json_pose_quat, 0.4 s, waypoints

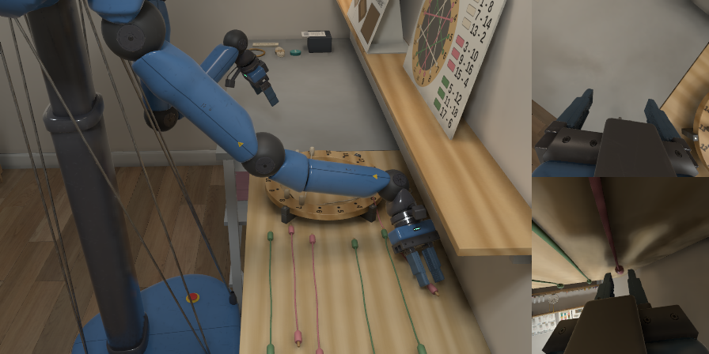R 652 -390 788, 19 -77 -60, 97 24 0, 28. L 388 403 904, 42 20 -89, 37 -93 -3, 94. Base. Camera 215 -1175 1578, 9 84 -53, 99 -12 -2
{"right": {"position": [0.652, -0.390, 0.788], "rotation": [0.350, 0.551, 0.706, -0.276], "gripper": 0.028}, "left": {"position": [0.388, 0.403, 0.904], "rotation": [0.059, -0.955, -0.178, -0.232], "gripper": 0.094}, "base": [0.000, 0.000, 0.000]}

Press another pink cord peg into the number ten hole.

{"right": {"position": [0.652, -0.390, 0.779], "rotation": [0.352, 0.553, 0.705, -0.273], "gripper": 0.000}}
